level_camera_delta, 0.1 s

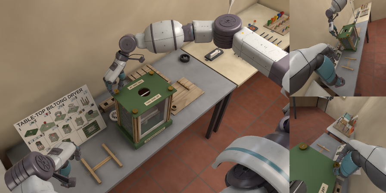R -150 931 861, 1 100 0, -76 1 -65, 10, tips 21 36 153, 24 77 155, 9 55 79. L -253 803 372, 0 100 0, -8 0 -100, 77, tips 21 -9 154, 30 -106 155, 6 -107 154. Base. Camera 1241, 0 75 66, 100 0 0

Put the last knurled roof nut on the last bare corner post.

R500505500500500500490t501507499i501493498m500500500 L500500500t500500500i500500500m500500500 B500500500
